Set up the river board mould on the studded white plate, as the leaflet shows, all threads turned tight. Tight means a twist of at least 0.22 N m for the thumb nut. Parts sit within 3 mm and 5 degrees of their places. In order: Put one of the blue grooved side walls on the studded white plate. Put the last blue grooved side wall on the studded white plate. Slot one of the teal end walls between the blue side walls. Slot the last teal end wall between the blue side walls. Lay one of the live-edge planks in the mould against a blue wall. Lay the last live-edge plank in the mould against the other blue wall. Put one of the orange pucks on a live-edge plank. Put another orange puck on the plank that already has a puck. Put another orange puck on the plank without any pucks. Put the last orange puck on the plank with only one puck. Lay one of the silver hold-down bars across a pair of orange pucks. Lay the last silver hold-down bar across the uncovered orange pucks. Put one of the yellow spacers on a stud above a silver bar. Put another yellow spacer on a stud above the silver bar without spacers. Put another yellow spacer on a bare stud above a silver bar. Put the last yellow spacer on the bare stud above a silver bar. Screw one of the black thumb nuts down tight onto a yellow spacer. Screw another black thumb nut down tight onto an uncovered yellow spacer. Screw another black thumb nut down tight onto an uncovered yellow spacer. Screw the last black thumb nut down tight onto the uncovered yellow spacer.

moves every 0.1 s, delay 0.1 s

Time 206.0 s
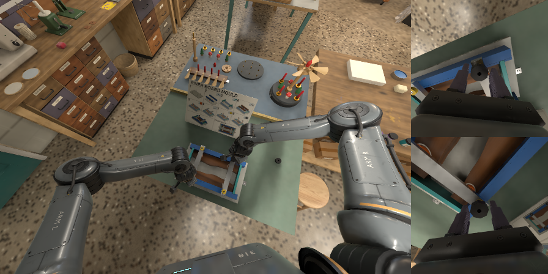C567 R543702303500600500440500580045e601586299 L479702276500600500437500577045e412606266 E488567

R500500500500482500460 L500500500500500500460
R499500500499493500461 L500500500500500500490
L500500500500500500490
R500500500500500500500 L500500500500500500490
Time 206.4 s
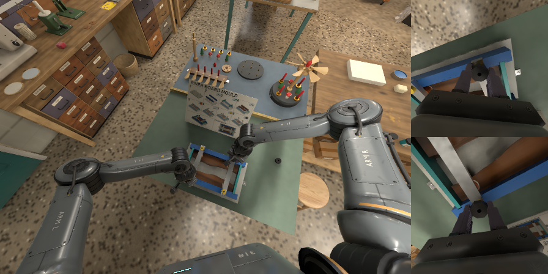C567 R543702303500600500422500562034e599584300 L479702276500600500435500576034e412606266 E488567

hold
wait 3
R500500500500523500500
R500500500500547500500
R500500500500554500500e507509495
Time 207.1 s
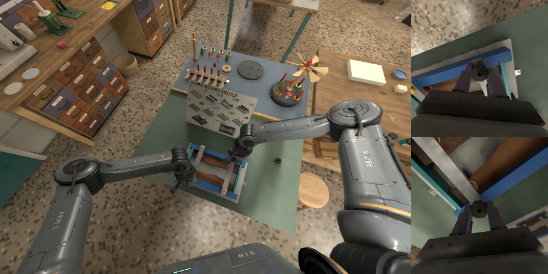C567 R543702303500600500439500579034e600585300 L479702276500600500435500576034e412607266 E488567

R500500500500554500500
R499500501500555500500
R499500501500555500500
R499500501500555500500
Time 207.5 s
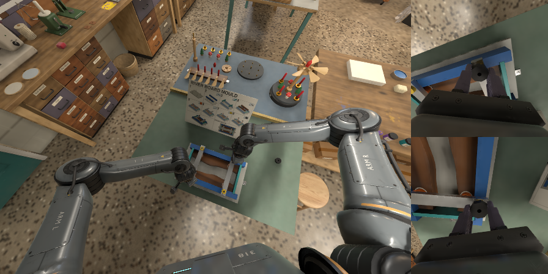C567 R543702303500600500518500598034e603589297 L479702276500600500435500576034e412607266 E488567

R499500502500555500500 L500500500500504500500
R500500502500555500500e504508495 L500500500500523500500
R500500502501555500500 L500500500500544500500
R500500503501555500500 L500500500500553500500
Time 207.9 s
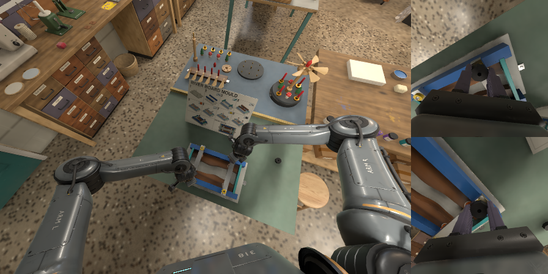C567 R543702303500600499579500561034e606594294 L479702276500600500448500585034e412606266 E488567

R500500503500554500500 L500500500500554500500
R501500503500554500500e503507496 L500499500500554500500e506484510
R501500503501555500500 L500499500500554500500
R501500503501555499500 L500499500500555500500
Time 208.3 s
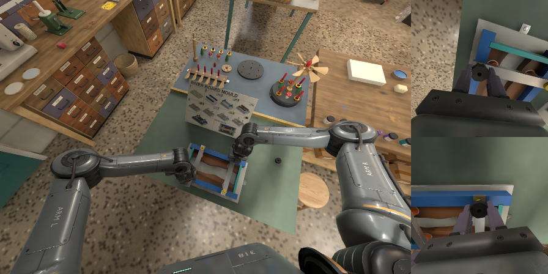C567 R543702302499600499596500472034e607598292 L479702276500600500536500593034e414600270 E488567

R502500503500555499500 L500499500500555500500e508483509
R502500503500555499500 L500499500500554500500
R502500502500555499500 L500499500500554500500
R503500502500555499500 L500499500500554500500e510481509
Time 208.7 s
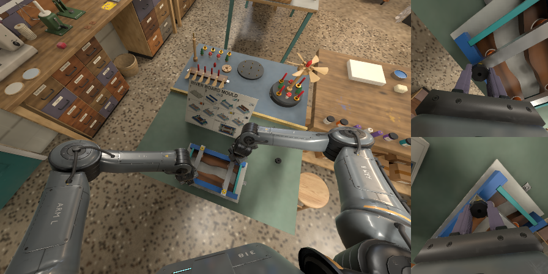C567 R542702303499600500543500410034e609602289 L480702276500600500593500536034e417593274 E488567

R503500502500555499500e501505497 L500499500500554500500
R503500501500554499500 L500499500500554500500e506488505
R503500501500554499500 L500499500500555500500e503495502
R503500501499555499500 L500499500500555500500e497501499
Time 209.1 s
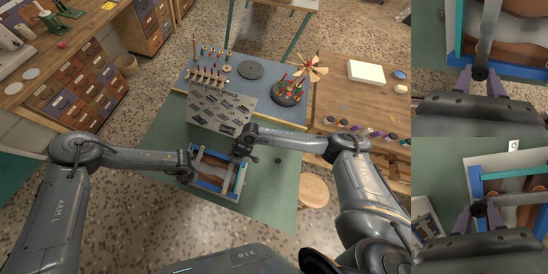C567 R542702303499600500462500407034e609605287 L480702276500600500589500455034e422586277 E488567

R503500500499555500500 L500499500500553500500
R503500500500555500500 L500499500500544500500e500496501
R502499500500551500511 L500499500500534500500e498501499
R502499500500534500500 L500499500500530500500
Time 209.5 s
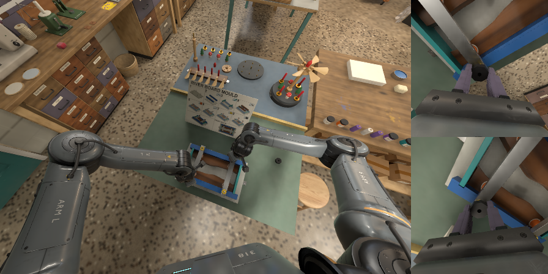C567 R543702303500600500410500457034e610609285 L480702276500600500543500410034e422586277 E488567

R502499500500516500500 L500499500500528500500e501497501
R501499499499506500500 L500499500500519500500
hold
R500500500
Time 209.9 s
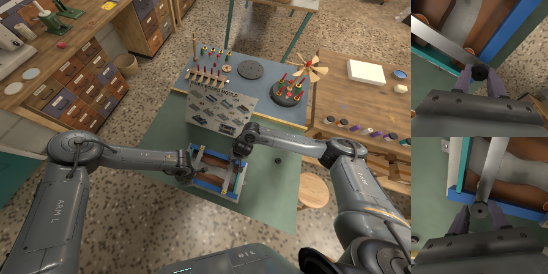C567 R543702303500600500401500490045e610610284 L479702276500600500508500400035e422585277 E488567

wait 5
L501498501
hold
hold
hold
R500500501501477500500 L501498501500505500500
